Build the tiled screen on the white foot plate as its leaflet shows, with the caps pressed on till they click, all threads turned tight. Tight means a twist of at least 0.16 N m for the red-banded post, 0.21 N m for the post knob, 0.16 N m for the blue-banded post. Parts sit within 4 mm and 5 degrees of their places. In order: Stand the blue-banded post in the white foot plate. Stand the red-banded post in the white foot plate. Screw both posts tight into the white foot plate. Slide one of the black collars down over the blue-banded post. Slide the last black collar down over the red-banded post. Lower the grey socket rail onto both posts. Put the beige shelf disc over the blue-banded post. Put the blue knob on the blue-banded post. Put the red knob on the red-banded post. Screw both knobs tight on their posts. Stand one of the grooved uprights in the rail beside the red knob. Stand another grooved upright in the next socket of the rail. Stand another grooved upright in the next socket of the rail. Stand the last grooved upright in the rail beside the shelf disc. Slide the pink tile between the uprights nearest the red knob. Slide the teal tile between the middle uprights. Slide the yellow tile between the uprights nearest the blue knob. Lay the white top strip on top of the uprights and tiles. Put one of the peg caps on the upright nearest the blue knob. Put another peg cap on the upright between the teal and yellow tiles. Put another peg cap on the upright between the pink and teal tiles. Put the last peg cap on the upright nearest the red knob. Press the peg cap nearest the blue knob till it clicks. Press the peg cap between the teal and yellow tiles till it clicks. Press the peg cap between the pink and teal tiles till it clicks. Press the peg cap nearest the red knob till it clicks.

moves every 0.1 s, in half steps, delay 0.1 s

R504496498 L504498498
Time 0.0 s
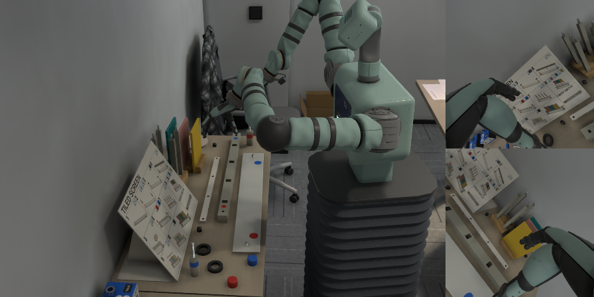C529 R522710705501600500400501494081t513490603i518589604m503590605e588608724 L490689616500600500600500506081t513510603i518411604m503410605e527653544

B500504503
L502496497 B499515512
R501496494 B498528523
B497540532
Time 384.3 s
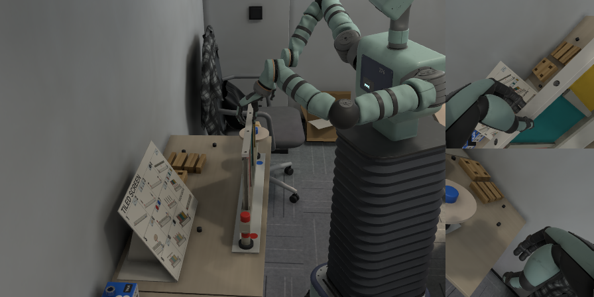C529 R538731772500600500400500506031t513518604i517561606m503561605e604635803 L515698653507600496600493494017t512473606i518444605m504443607e584668598

L504512498
L504510498
L504504498
hold
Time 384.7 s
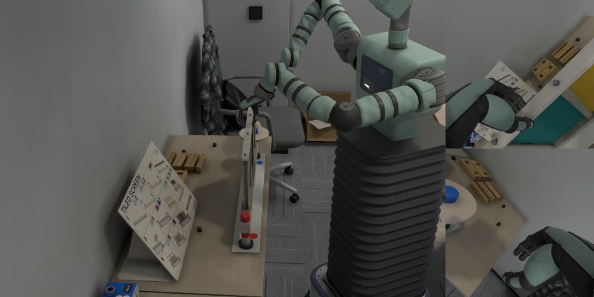C529 R538731772500600500400500506031t513518604i517561606m503561605e604635803 L515701653505600497600495494017t512473606i518444605m504443607e584671597

hold
Ri500501500
Rt500494501i501508501m500504501
Rt500484501i502518501m501514502
Rt500476500i502524499m502523501
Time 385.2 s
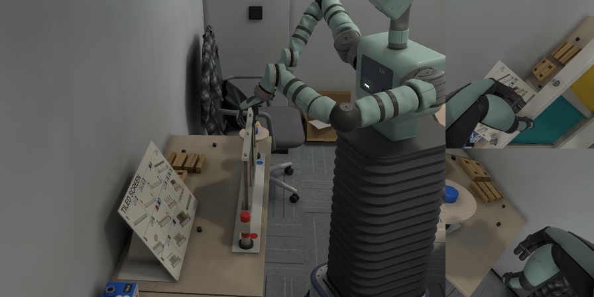C529 R538731772500600500400500506037t513515605i518566607m503563606e604635803 L515702653505600497600495494017t512473606i518444605m504443607e584671597

Rt500478498m502523499
Ri501511497m501516498
hold
hold
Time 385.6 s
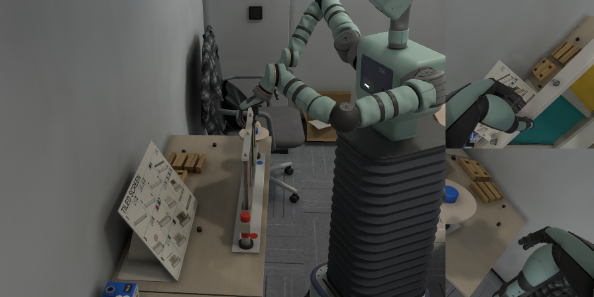C529 R538731772500600500400500506081t513491604i520587605m505588606e604635803 L515702653505600497600495494017t512473606i518444605m504443607e584671597

hold
Rt500509501i500496500m500494500 L503498499t499498499i500501500m500504499
Rt500511501i500491500m500488500 Lt499500500i500501500m500501500
Rt500513500i500491499m500488500 Lt500501500i500499500m500499500
Rt500511500m500488500 Li500498500m500498500
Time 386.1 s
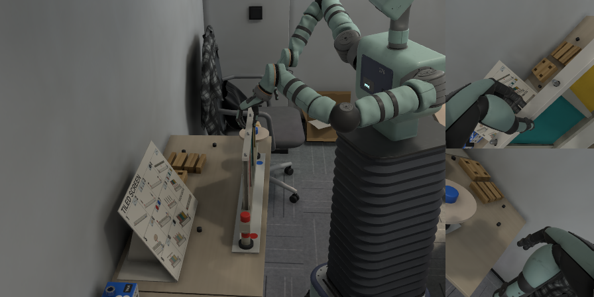C529 R538731772500600500400500506077t513495604i520582606m505586605e604635803 L515702653505600497600495494019t512475606i518444605m504443607e584671597

Rt500512500i501494499m500488500 Lt500501500i500497500m500497500
Rt500514500i501489500m500488500 Lt500502500i500497500m500497500
Ri500487500m500488500 Lt501510499i500492500m500493499
Rt500504500i500493500m500495500 Lt501512498i500488500m500490499
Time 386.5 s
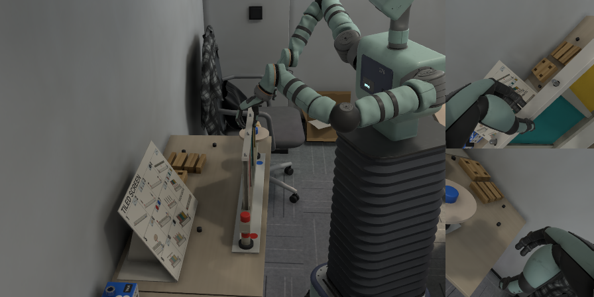C529 R538731772500600500400500506046t513511605i520570605m505569605e604635803 L515702653505600497600495494023t512477606i518441605m504440607e584671597

Rt500503500i500495500m500496500 Li500491500m500494499
Ri500498500 Lt500505499i500497500m500499499
Rt501511498i499494499m500494498 Lt500501500i500502500
Rt500502500i500498500m500499500 Li500504500
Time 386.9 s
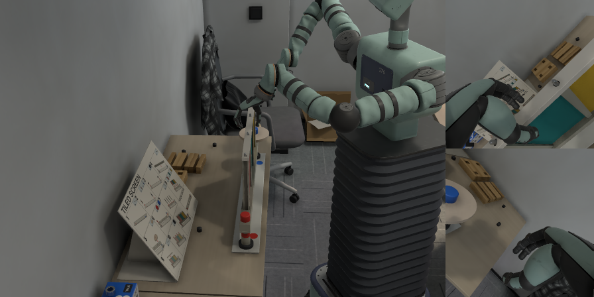C529 R538731772500600500400500506032t513517605i520561605m505562605e604635803 L515702653505600497600495494043t513488604i518431606m504433606e584671597

R489496495500496500500t500498500i500501500 L504484498
R466496491500492500500i500502501 L504462498
R441498485500486500500i500501500 L508450495
R418498480500480500500t500499500 L513448487
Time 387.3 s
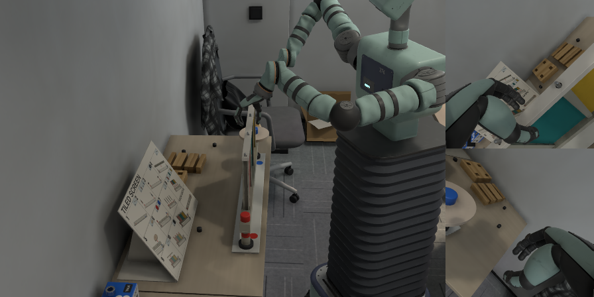C529 R534731771500600500400500503029t513519604i520560605m505560605e601636803 L515698653505600497600495494041t513487605i518434606m504434605e584669597

R404496476500476500500 L529468468
R401494474501476503500 L547502447
R402500472501476503500 L559524431502500501500
R404510473501476503500 L566530423
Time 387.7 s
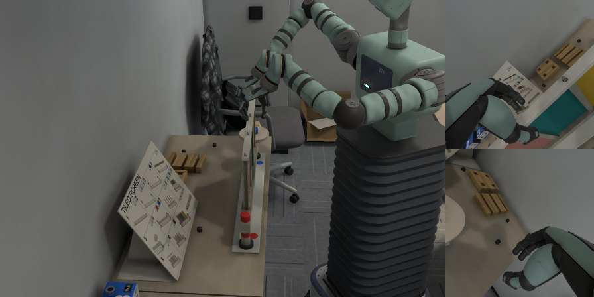C529 R514732767501600500401501486030t513518604i520560605m505561605e588644801 L521693647505600497600495494041t513487605i518434606m504434605e587666589

R412530479501478503500 L568532424500500500500
R422552482501482503500e423550457 L566534428500500500500
R434572485502484501500e425556454 L566534428
R444582489502486501500 L566534428
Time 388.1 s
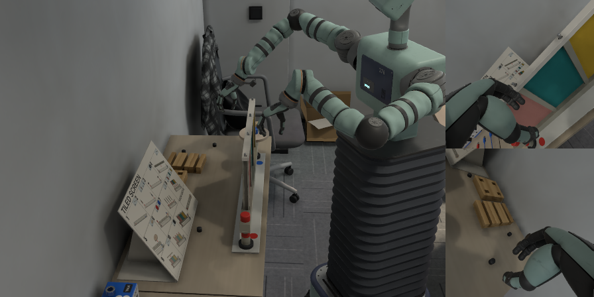C529 R494739761501600499405501470030t513518604i520560605m505561605e571654794 L535700630503600498600497494041t513487605i518434606m504434605e600672571

R453586492501488503500 L567532426502500501500
R462588493501490503500 L567534426
R471578494501494503500 L567534426e594520454
R482560496502496501500 L567534426e601518459
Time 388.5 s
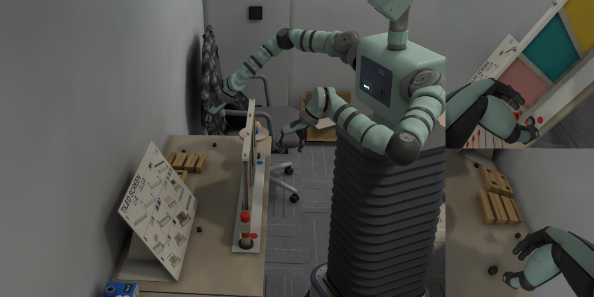C529 R482759759501600499408500461030t513518604i520560605m505561605e561673785 L549708614502600499600498494041t513487605i518434606m504434605e619677557

R489538498502496501500 L567534426500498500500e605504464
R498516499 L567536426
L564532427500500500500
L564532427
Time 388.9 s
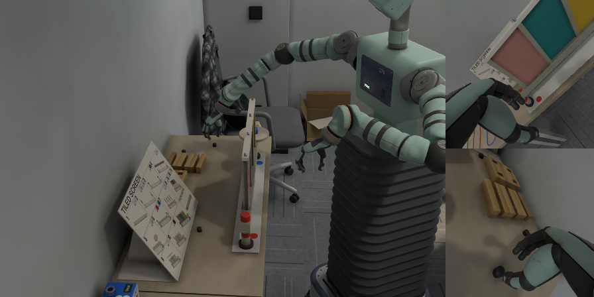C529 R479768758501600500409500458030t513518604i520560605m505561605e559684780 L563716598501600499600499495041t513487605i518434606m504434605e643678549

L564534427502500501500
R502498501 L564534427
L563532428
L561530432500500500500
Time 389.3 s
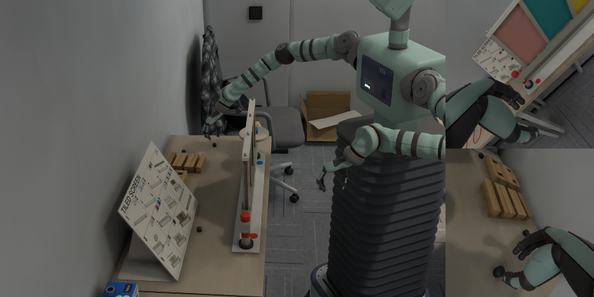C529 R479768758500600500409500458030t513518604i520560605m505561605e559684780 L577724582500600500600500495041t513487605i518434606m504434605e666669547

L552526443
L541520457
L524510473
L512502488
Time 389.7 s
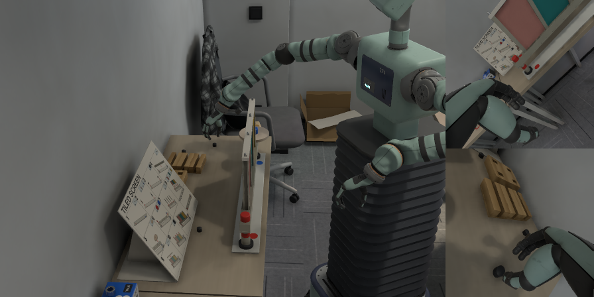C529 R479768758500600500409500458030t513518604i520560605m505561605e559684780 L588730569500600500600500494041t513487605i518434606m504434605e676655550

hold
hold
hold
hold
L501498503
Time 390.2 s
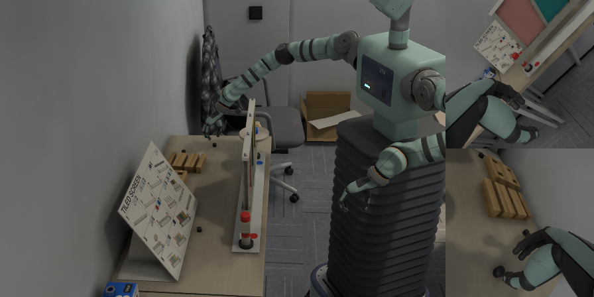C529 R479768758500600500409500458030t513518604i520560605m505561605e559684780 L590731567500600500600500494041t513487605i518434606m504434605e676654550

hold
hold
R503518502 L503498502
R505540503
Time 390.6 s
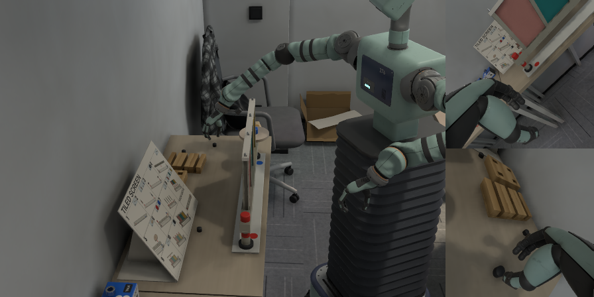C529 R479769758500600500409500458030t513518604i520560605m505561605e559684780 L589731568500600500600500495041t513487605i518434606m504434605e676654550

R504542500 L502498501
R503532499
R502516501
hold
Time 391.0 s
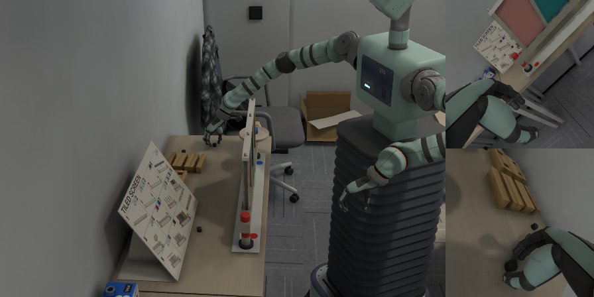C529 R479777758500600500409500458030t513518604i520560605m505561605e560693776 L589731568501600500600499495041t513487605i518434606m504434605e676654550

R503498499
hold
Rt501505500i498497500m498497500
Rt500504501i499497501m498497501
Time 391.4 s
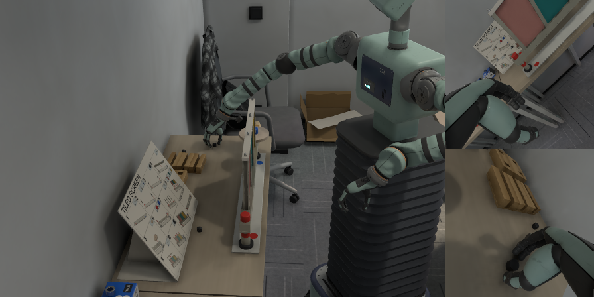C529 R479778758500600500409500458030t513518604i520560605m505561605e560693775 L589731568500600500600500495041t513487605i518434606m504434605e676654550

Rt500504501
R502496501t500505500i500497500m499497500
Rt500506500i500497501m500497501
Rt501506499i500497500
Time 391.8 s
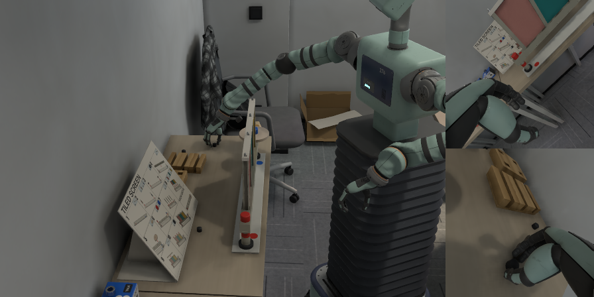C529 R479778758500600500409500458020t513524605i519557606m503557606e560693775 L589731568500600500600500495041t513487605i518434606m504434605e676654550

Rt501506499i500497500m500497500
Rt501504500i500497500m500497500
Rt500505500m500497500
Rt500506499i499497500m500497500
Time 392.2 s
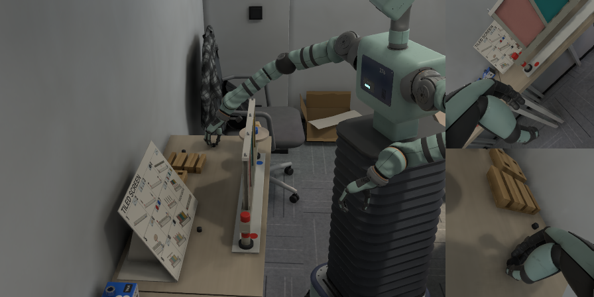C529 R479778758500600500409500458013t514528605i519555607m503554607e560693775 L589731568500600500600500495041t513487605i518434606m504434605e676654550

Rt500508499m500496500
Rt500509498
Rt499508498m500496499
R502494501t498504499
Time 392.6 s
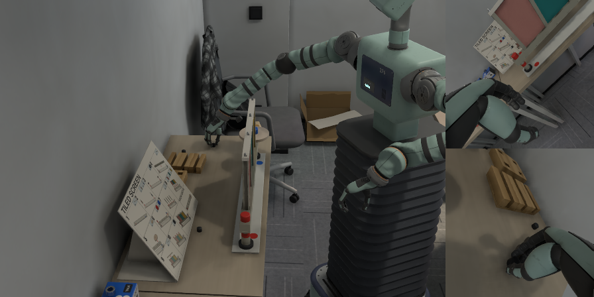C529 R479777758500600500409500458011t513530605i518555607m503553608e560693775 L589731568500600500600500495041t513487605i518434606m504434605e676654550

R502474501
R501448498
R506422490
R515406483500498500500
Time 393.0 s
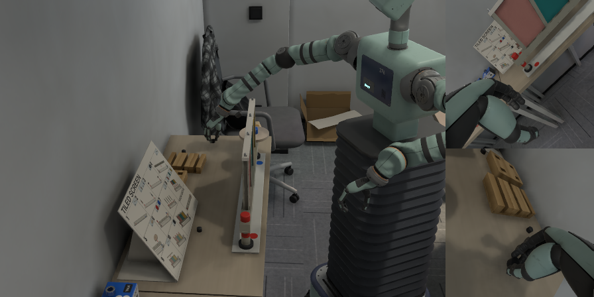C529 R479770758500600500409500458012t512529605i518555607m503553608e560688778 L589731568501600500600499495041t513487605i518434606m504434605e676654550

R523400474500496500500e503400530
R531400465498494499500e509402524
R533400462498494499500e515414521
R532400459499494497500e520428522
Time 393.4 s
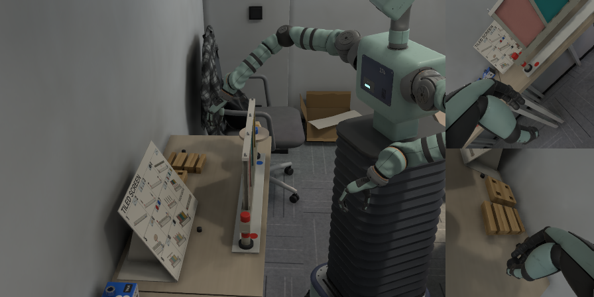C529 R484749752499600500410500455012t512529605i518555607m503553608e561667785 L589731568500600500600500495041t513487605i518434606m504434605e676654550

R532400459499494497500
R532402459500494500500
R532398459500494500500
R534400460498494499500
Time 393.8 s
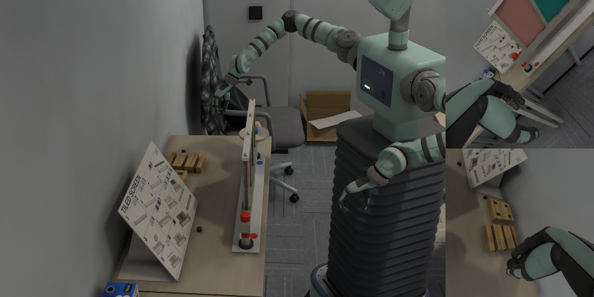C529 R491728743499600500412500452012t512529605i518555607m503553608e566653790 L589731568500600500600500495041t513487605i518434606m504434605e676654550

R532400459498494499500
R532400459501494498500
R533402457501492498500
R536406454498492499500
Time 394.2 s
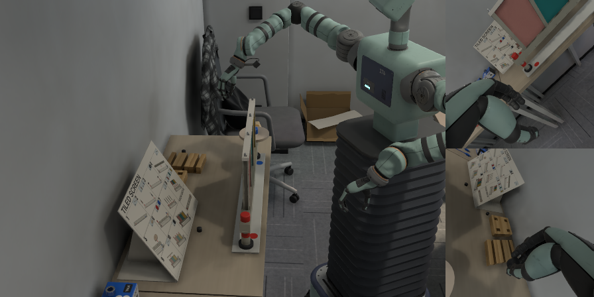C529 R498706734500600500414500448012t512529605i518555607m503553608e572645793 L589731568500600500600500495041t513487605i518434606m504434605e676654550

R542412446498492499500
R549424439500492500500
R556446429500490500500
R560468422500488500500e483484482
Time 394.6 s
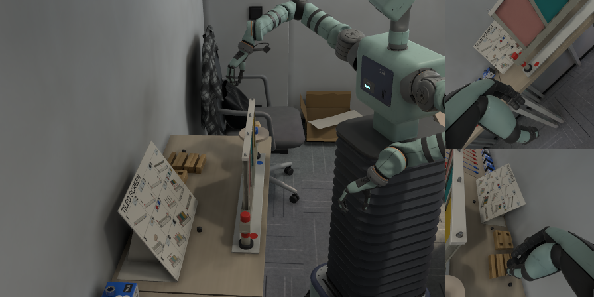C529 R506690724499600500417500444012t512529605i518555607m503553608e574640793 L589731568500600500600499495041t513487605i518434606m504434605e676654550

R558490425499488497500e478486479
R553508434499490497500
R535526458
R517534484
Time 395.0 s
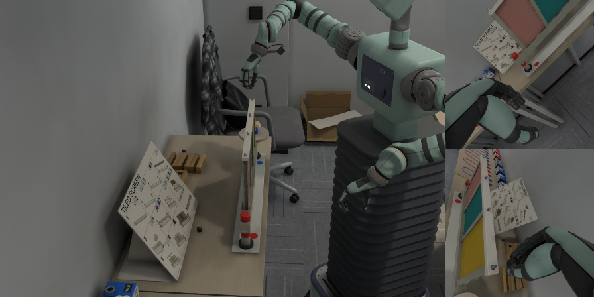C529 R520689706500600501422500437012t512529605i518555607m503553608e569638788 L589731567500600500600500495041t513487605i518434606m504434605e676654550

R506524499498498499500
hold
hold
hold
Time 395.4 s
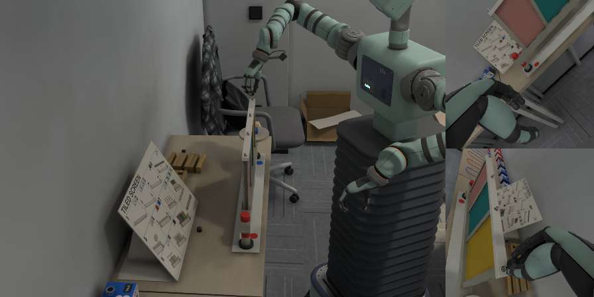C529 R521693705501600500423500436012t512529605i518555607m503553608e568639788 L589731568500600500600500495041t513487605i518434606m504434605e676654550

hold
hold
hold
R501498503
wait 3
R502506504
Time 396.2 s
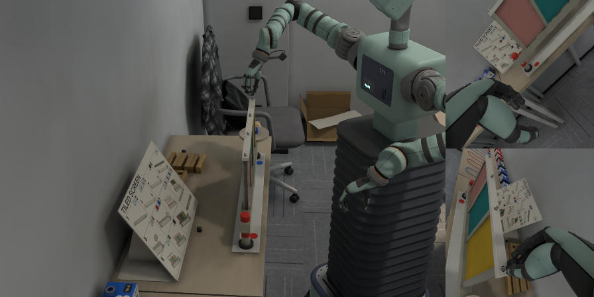C529 R520693705501600500423500436012t512529605i518555607m503553608e568639788 L589731568500600500600500495041t513487605i518434606m504434605e676654550

R504512505
R505514503
R503514502
R502514501
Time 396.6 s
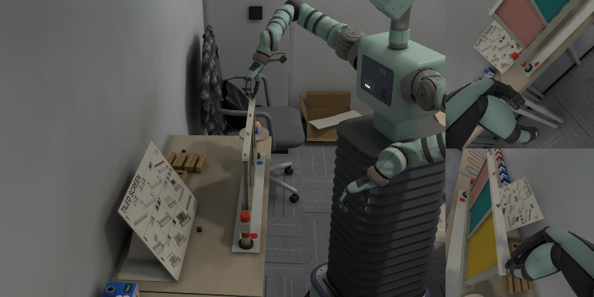C529 R521696706501600500423500436012t512529605i518555607m503553608e568640788 L589731568500600500600500495041t513487605i518434606m504434605e676654550

R502512501
hold
R503500502
hold
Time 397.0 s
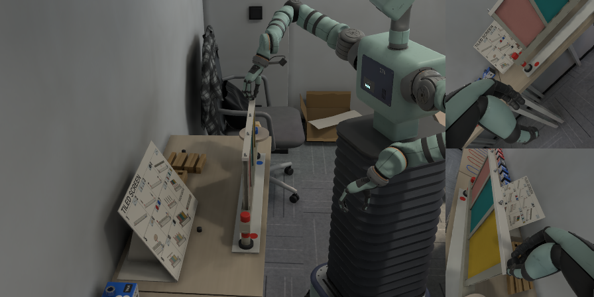C529 R521698706500600500423500436012t512529605i518555607m503552607e567641788 L589731568500600500600500495041t513487605i518434606m504434605e676654550

hold
Rt499501499m500497499
Rt500501500i500499500m500499500
Rt500499500i500501500m500501500
Ri500502500m500502500
Rt500499500i500503500m500503500
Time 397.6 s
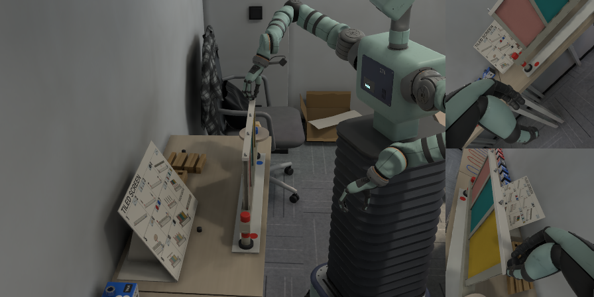C529 R521698706500600500423500436014t512528606i518555607m502553607e567641788 L589731568500600500600500495041t513487605i518434606m504434605e676654550

Rt500498500i499503500m500503500
Rt500494499i499505499m500505499
Rt501490499i501507499m501508499
Rt501489499m502508498
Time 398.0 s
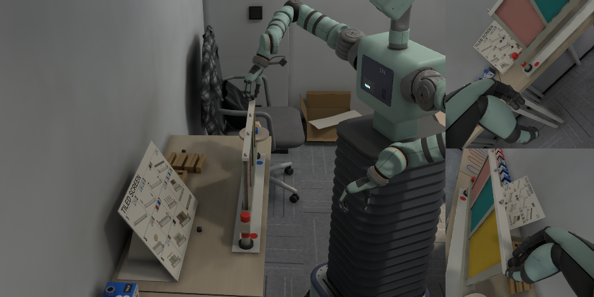C529 R521699706501600500423500436021t512524605i517559607m502557607e567641788 L589731568500600500600500495041t513487605i518434606m504434605e676654550

Rt501493500i502503499m502504499
Rm502501499
Rt500499500
R502494501i501500500
R502474501
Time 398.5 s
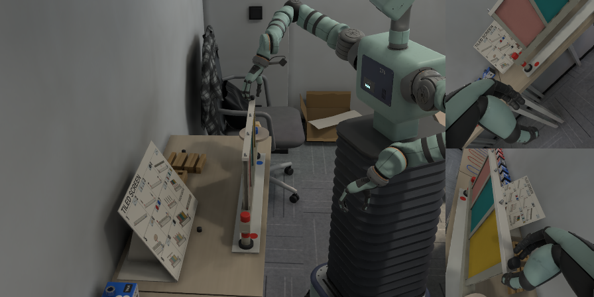C529 R521699706501600500423500436035t513516605i520563605m505563605e567641788 L589731568500600500600500495041t513487605i518434606m504434605e676654550

R497458501501500503500i500499500
R478464498501506503500
R451480496500514504500
R427504493499520506500
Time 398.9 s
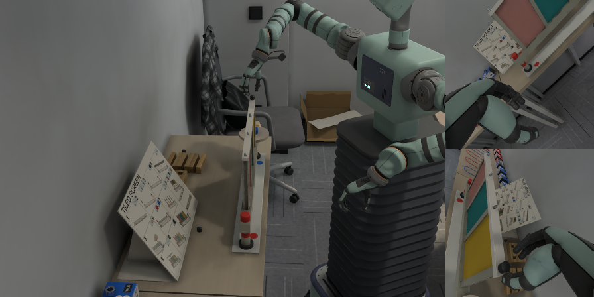C529 R520693706500600500422500437034t513516605i520563605m505563605e567640787 L589731568500600500600500495041t513487605i518434606m504434605e676654550

R414526494499524506500
R412540495498528508500
R414548499498530508500e460522459
R422554504496530507500
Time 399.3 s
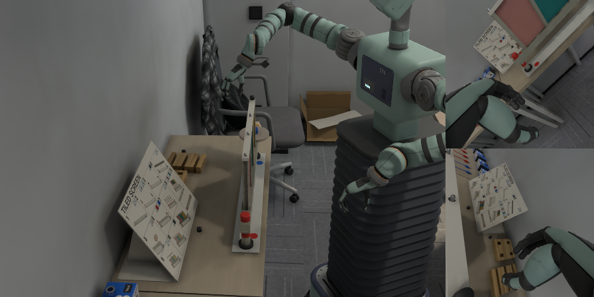C529 R500697704496600499412496453034t513516605i520563605m505563605e559643779 L589731567501600500600499495041t513487605i518434606m504434605e676654550

R429562508494532506500
R435570514495534504500
R444578519496534502500
R454584526496534500500
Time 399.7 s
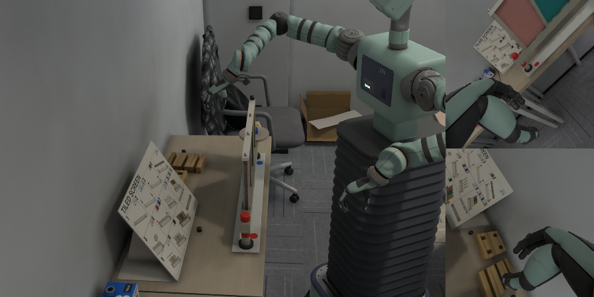C529 R483711705493600497403492476034t513516605i520562605m505563605e551651771 L589731568500600500600500495041t513487605i518434606m504434605e676654550

R462588531497534498500
R474590535498534499500
R483590539499534497500
R493590542500532496500e491546476
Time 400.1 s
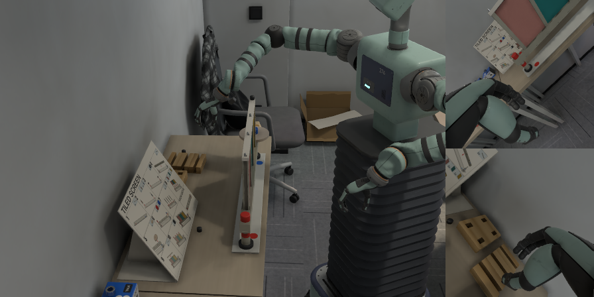C529 R474731711494600497400494501034t513516605i520562605m505563605e547662765 L589731568500600500600500495041t513487605i518434606m504434605e676654550

R500590542502530497500
R507586542502528497500
R513580541503526495500
R512562533502520497500
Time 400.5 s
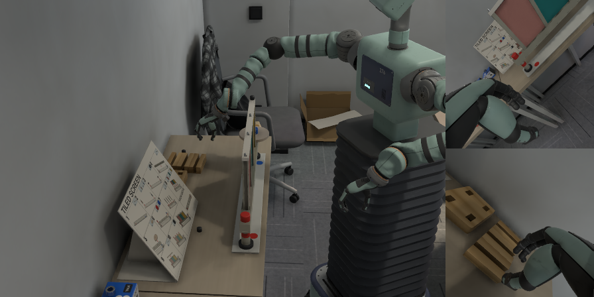C529 R474751720497600498403498524034t513516605i520562605m505563605e546672760 L589731568500600500600500495041t513487605i518434606m504434605e676654550

R510542522501514498500
R507520511
R504504505
hold
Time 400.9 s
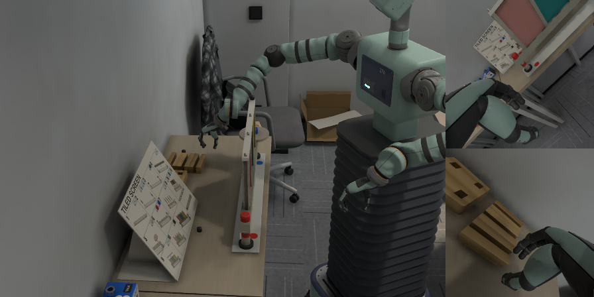C529 R475762725499600500406500535034t513516605i520562605m505563605e546679759 L589731568500600500600500495041t513487605i518434606m504434605e676654550

hold
hold
B505493500
B513481500
L494496506500500500500 B521469501
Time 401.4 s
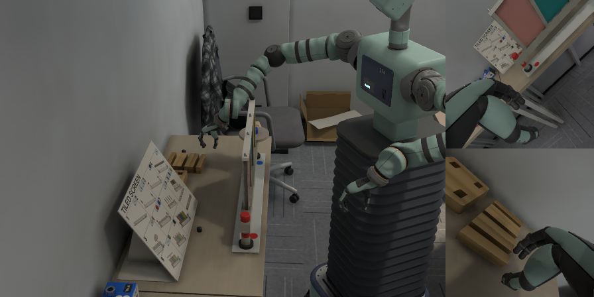C529 R475761725499600500406499535034t513516605i520562605m505563605e545679759 L589731568500600500600500494041t513487605i518434606m504434605e675654551

L487494513 B527461501
R489508510499500497500 B531457500
B530457500
R502496497 B526462501
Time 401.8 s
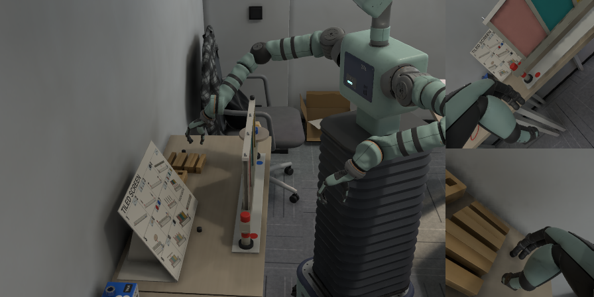C529 R461761735499600500406499535034t513516605i520562605m505563605e529679771 L575731578500600500600500495041t513487605i518434606m504434605e659655562

B520472501
B511484500
hold
hold
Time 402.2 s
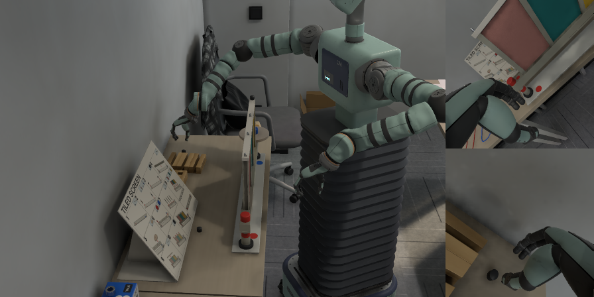C529 R444763747500600500406500535034t513516605i520562605m505563605e516678780 L559731590501600500600499495041t513487605i518434606m504434605e647653572

hold
hold
hold
hold
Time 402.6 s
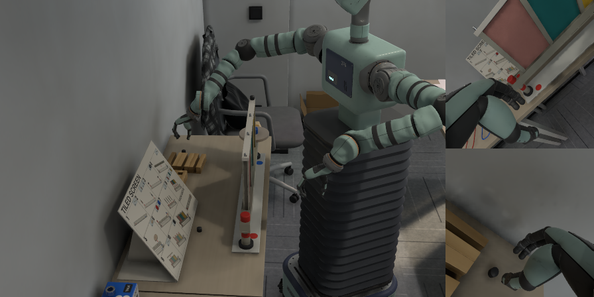C529 R447761745499600500406499535034t513516605i520562605m505563605e516679780 L561731588500600501600500495041t513487605i518434606m504434605e647654571

hold
hold
hold
hold
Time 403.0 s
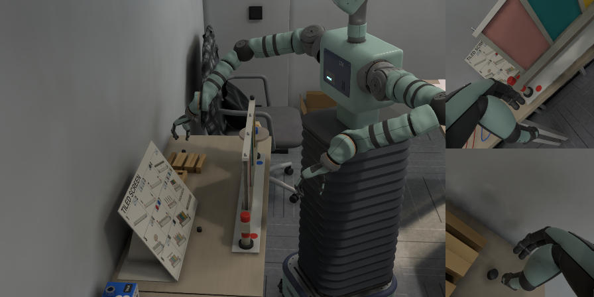C529 R445762746500600500406500535034t513516605i520562605m505563605e516679780 L560731589500600500600500495041t513487605i518434606m504434605e647654571

R502510501t500502500i500499500m500499500
R502524501t500507499i500497500m500497500
R502526501t500502500i500499500m500499500
R502522501i500499500m500499500
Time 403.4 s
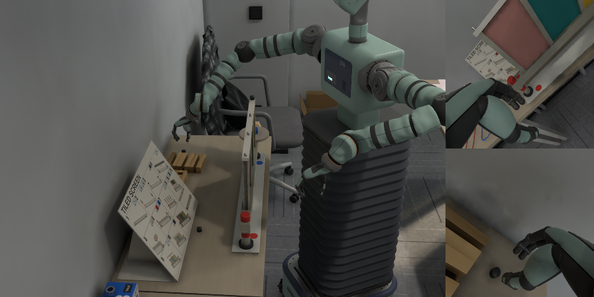C529 R446763746500600500406500535033t513517605i520562605m505562605e516681779 L560731589500600500600500495041t513487605i518434606m504434605e647654571

R502510501
hold
hold
hold
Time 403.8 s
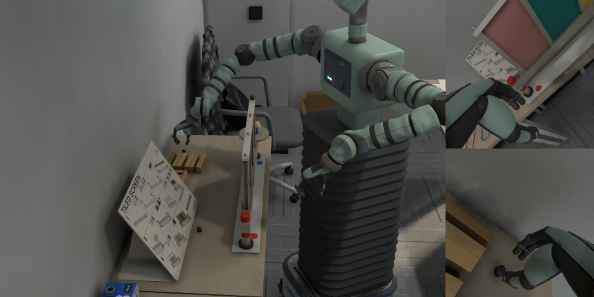C529 R446768746500600500406500535030t513518605i520561605m505561605e517683777 L560731589500600500600500495041t513487605i518434606m504434605e647654571

R502520504
R501542506
R500544504
R502534501
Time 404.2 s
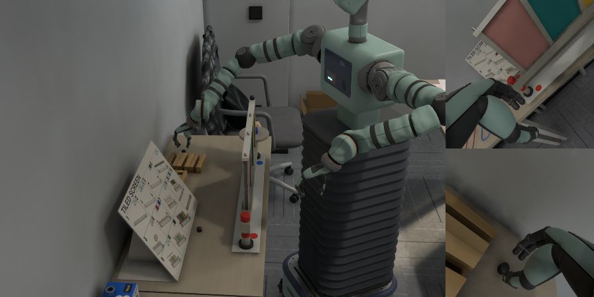C529 R446773746500600500406500535030t513518605i520561605m505561605e517686775 L560731589500600500600500495041t513487605i518434606m504434605e647654571

R502516501
R502502501
hold
hold
